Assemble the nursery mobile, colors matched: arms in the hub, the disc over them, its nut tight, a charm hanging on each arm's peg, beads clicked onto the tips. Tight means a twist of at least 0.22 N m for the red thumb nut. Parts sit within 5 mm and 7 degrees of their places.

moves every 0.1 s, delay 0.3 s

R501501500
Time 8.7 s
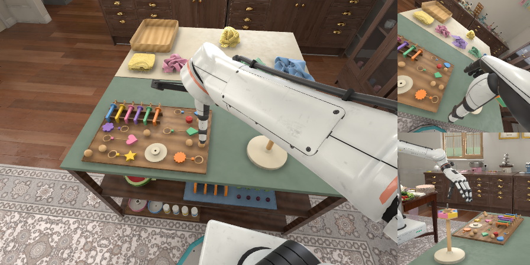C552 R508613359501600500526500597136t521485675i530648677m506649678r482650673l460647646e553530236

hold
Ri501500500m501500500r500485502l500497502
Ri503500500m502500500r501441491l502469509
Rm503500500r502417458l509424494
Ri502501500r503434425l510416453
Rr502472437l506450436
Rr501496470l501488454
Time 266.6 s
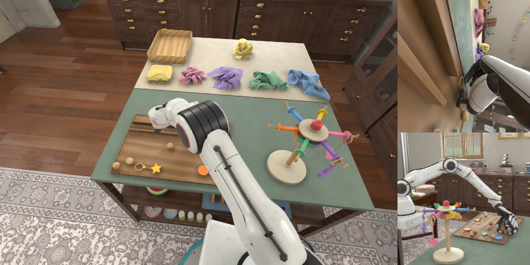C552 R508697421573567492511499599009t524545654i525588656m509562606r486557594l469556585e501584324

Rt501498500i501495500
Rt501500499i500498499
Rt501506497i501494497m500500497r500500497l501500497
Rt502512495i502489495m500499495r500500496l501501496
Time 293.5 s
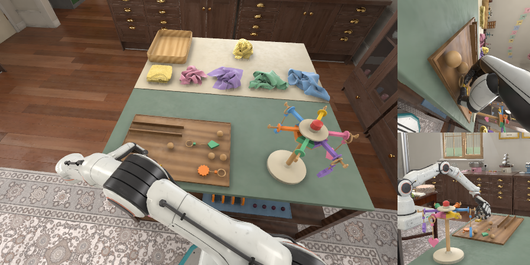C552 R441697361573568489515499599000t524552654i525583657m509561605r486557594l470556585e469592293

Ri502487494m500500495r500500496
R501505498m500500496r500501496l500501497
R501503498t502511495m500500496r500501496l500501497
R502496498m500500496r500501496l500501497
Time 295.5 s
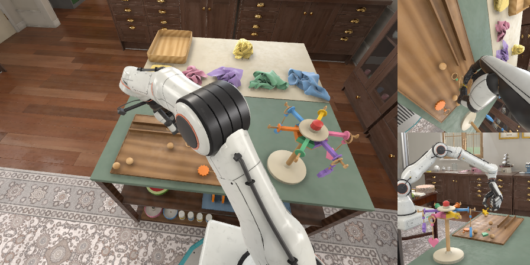C552 R482663386552572454503552585000t524554653i527581656m509564589r486561579l469559572e506558308

R545475527494493519500
R547474524496493522500
R549475520497493523500
R552477515499494524500
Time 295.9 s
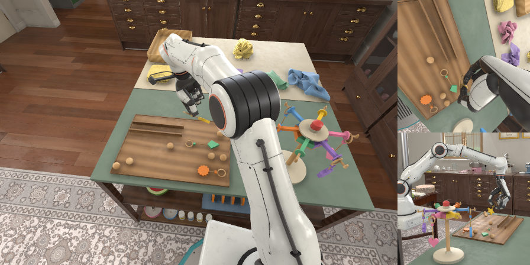C552 R500654399540575447482563576000t524554653i527581656m509564589r486561579l469559572e520558315

R553479511500494526500
R554481507500495526500
R550486503500496523500
R541491500500497519500
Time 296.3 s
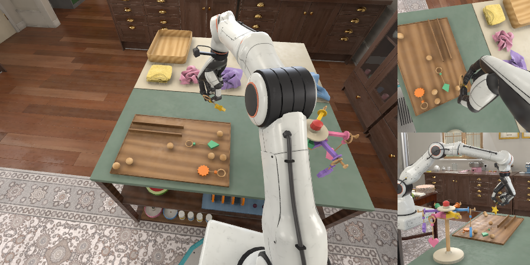C552 R520643408519583447453555569000t524554653i527581656m509564589r486561579l469559572e537558319

R530495498499499514500
R515499498499500507500
hold
hold
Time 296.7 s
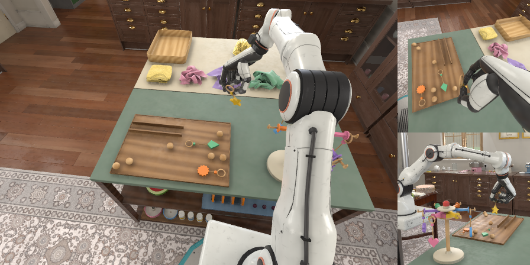C552 R539637410493586449433534566000t524554653i527581656m509564589r486561579l469559572e554562322

R499501498t502508497i500491496
Rt502504499i499495498
R500501497
R500501496499500500500
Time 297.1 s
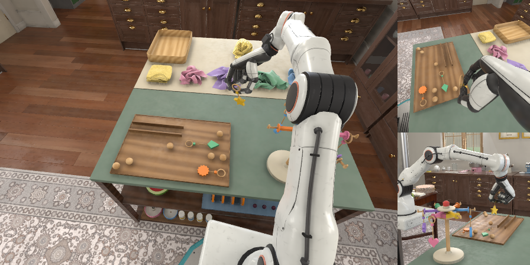C552 R543636410487585449431529566000t524554653i527581656m509564589r486561579l469559572e557564323

hold
hold
hold
B501495500
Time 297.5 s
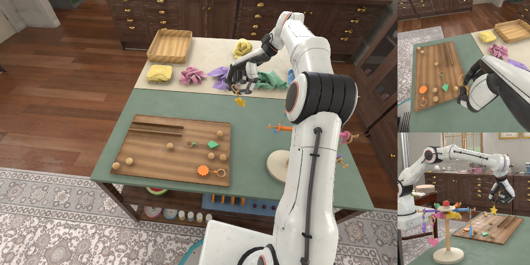C552 R543636410488585448431530565000t525553654i526581657m509564589r486561579l469559572e557564323

B502484500
B504470500
R503500498 B506458500
B507450500
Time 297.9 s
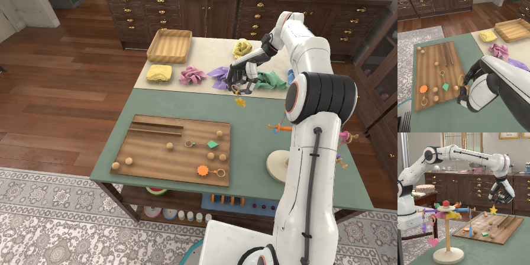C552 R543636409488584447431531565000t525553654i526581657m509564589r486561579l469559572e558564323

B508444500
B508439500
B508439500
B508443499
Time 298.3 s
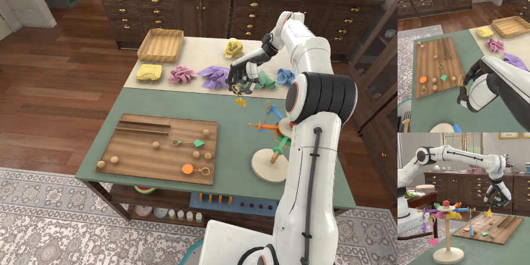C552 R543636409488584447431531565000t525553654i526581657m509564589r486561579l469559572e554564323

B508448500
B506456500
B504468500
B503481500
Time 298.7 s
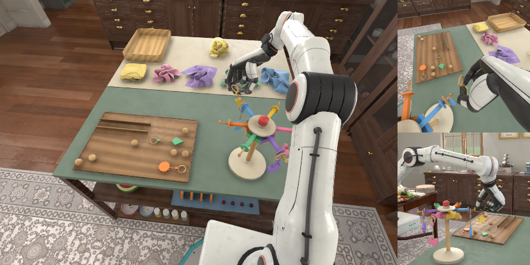C552 R543636409488584448431530565000t525553654i526581657m509564589r486561579l469559572e554564323

hold
hold
hold
hold
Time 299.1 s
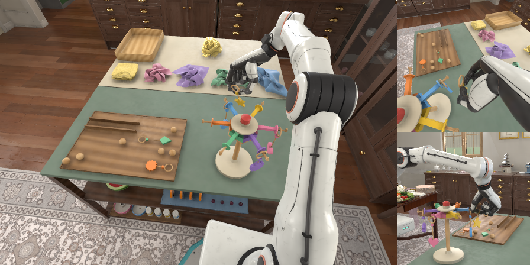C552 R542636409487584448431530565000t525553654i526581657m509564589r486561579l469559572e556564323

hold
hold
hold
R515499497500499506500
